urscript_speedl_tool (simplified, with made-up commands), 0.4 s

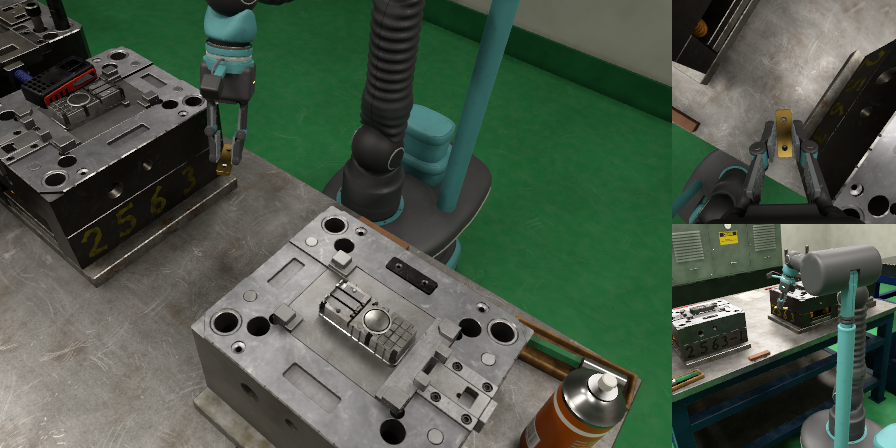R -137 549 632, -7 93 -35, -100 -6 6, 19. Camera 1428, 4 74 67, 100 -5 0

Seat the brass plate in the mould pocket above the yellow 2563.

speedl(in_tool([0.080, 0.131, -0.058, -0.30, 0.00, 0.65]), a=5)
rq_move(255)
